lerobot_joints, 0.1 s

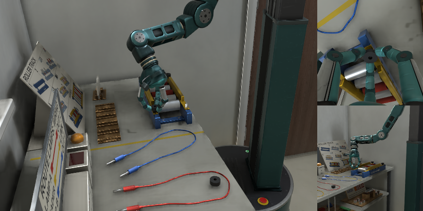R joints -33 23 62 38 -96 75, 383 276 74, 0 -1 -100, 74 -67 0, 24, tips 0 -19 152, 17 10 151, -18 11 152. Torso joints 749. Base. Camera 277 1278 603, 8 -88 -46, -100 -7 -5
{"j1.pos": -33.0, "j2.pos": 23.2, "j3.pos": 61.6, "j4.pos": 38.3, "j5.pos": -95.8, "j6.pos": 75.2, "grip.pos": 16, "thumb_x.pos": 0.0, "thumb_y.pos": -19.4, "thumb_z.pos": 151.7, "index_x.pos": 17.3, "index_y.pos": 10.0, "index_z.pos": 151.4, "middle_x.pos": -18.4, "middle_y.pos": 10.6, "middle_z.pos": 151.6, "t1.pos": 748.8, "forward.pos": 0.0, "left.pos": 0.0, "turn_left.pos": 0.0}

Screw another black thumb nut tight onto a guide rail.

{"j1.pos": -32.6, "j2.pos": 16.5, "j3.pos": 71.9, "j4.pos": 39.5, "j5.pos": -81.5, "j6.pos": 97.3, "grip.pos": 6, "thumb_x.pos": 0.0, "thumb_y.pos": -9.5, "thumb_z.pos": 147.7, "index_x.pos": 5.7, "index_y.pos": 4.2, "index_z.pos": 145.6, "middle_x.pos": -5.0, "middle_y.pos": 3.4, "middle_z.pos": 145.4, "t1.pos": 748.7, "forward.pos": 0.0, "left.pos": 0.0, "turn_left.pos": 0.0}
